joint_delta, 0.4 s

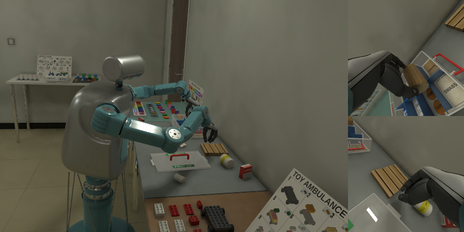R joints 84 -1 -64 71 49 -71 39, 601 117 893, -9 17 -98, 88 48 0, 8, tips 15 35 124, 21 58 126, 4 59 125. L joints 59 76 -34 107 54 -81 32, 533 483 927, -5 19 -98, -98 -20 1, 44, tips 15 -7 124, 15 -87 125, 6 -44 72. Torso joints 201. Base. Camera 376 -1345 1482, 2 95 -30, 100 0 7

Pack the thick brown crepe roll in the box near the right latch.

R499500500500500501500499t500500500i500500500m500500500 L576363467404416450470485t500498500i500504500m500500499 B500500500
